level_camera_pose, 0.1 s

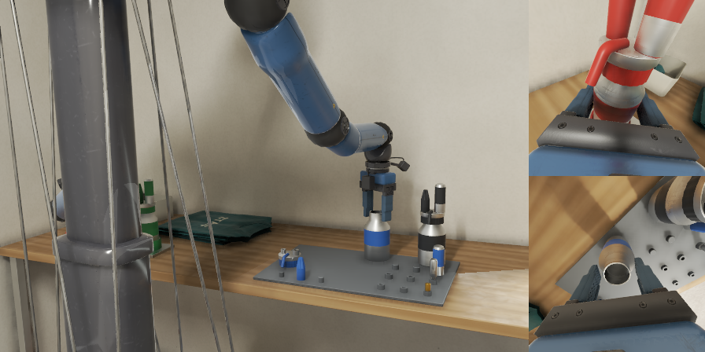R 308 362 1491, -1 100 0, 54 1 -84, 62. L -638 390 1767, -15 26 95, 99 0 16, 71. Base. Camera 1338, 0 16 99, 100 3 0
R577591623499600500554501416062 L341597692485526595599500516071 B500500500

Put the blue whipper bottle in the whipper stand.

L341601692485525596599500516060
